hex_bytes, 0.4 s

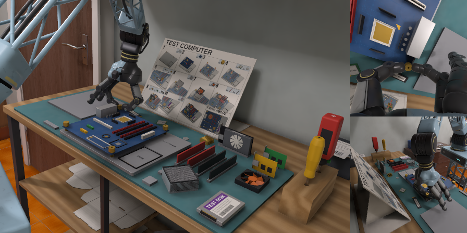R -167 469 1155, -16 98 -8, -92 -12 37, 14, tips 0 -20 157, 30 104 171, 0 17 160, -30 104 171. Base. Camera 514, 3 39 92, 100 -8 0

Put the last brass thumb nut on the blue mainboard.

7F9807802800800800DD58007B280D80080080080086A819800800800800800800
